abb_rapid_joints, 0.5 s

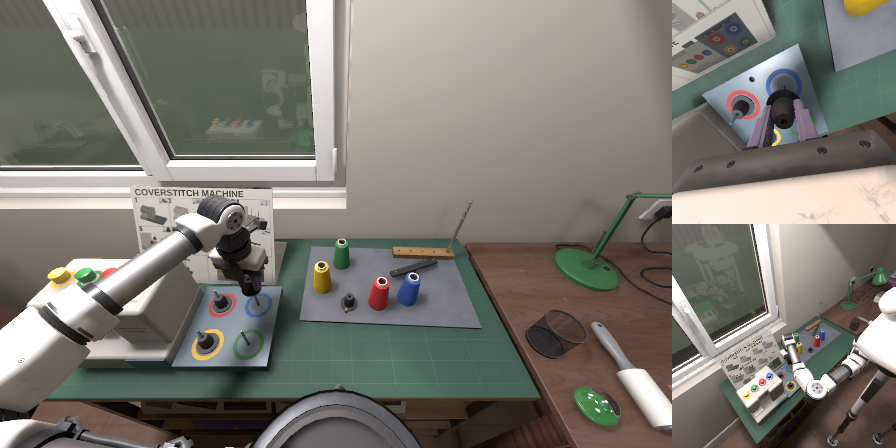R joints -90 93 88 119 86 90 163, 606 215 142, 0 0 -100, -21 -98 0, 28. Torso joints 621. Base. Head 0 42. Camera 254 0 659, 74 0 -67, 0 -100 0
MoveAbsJ [-90.2,93.3,88.2,119.1,86.1,89.9,163.1], vmax, fine, tool0;
g_MoveTo 28.1;
Set_torso [620.7];
Set_base [0.0,0.0,0.0];
Set_head [0.0,41.9];

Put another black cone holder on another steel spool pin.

MoveAbsJ [-90.2,92.1,90.3,119.2,88.2,88.6,163.1], vmax, fine, tool0;
g_MoveTo 21.7;
Set_base [-0.2,-0.2,0.0];
